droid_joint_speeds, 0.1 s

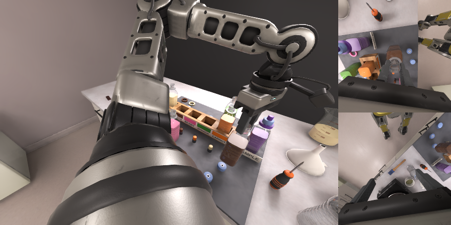R joints 136 26 -96 97 -47 100 -108, 340 -72 380, 0 0 -100, 0 100 0, 110. L joints -27 124 37 123 -61 79 -30, 344 260 225, 0 0 -100, -98 -20 0, 26. Torso joints 475. Base. Head 74 37. Camera 64 84 463, 22 77 -60, 96 -28 0

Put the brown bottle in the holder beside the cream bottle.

[0.00, 0.00, 0.00, 0.00, 0.00, 0.00, 0.00, 0.00, 0.45, -0.48, -0.35, -0.09, -0.17, 0.40, 0.21, 0.86, 0.000, 0.000, 0.000, 0.00, 0.00, 0.00]
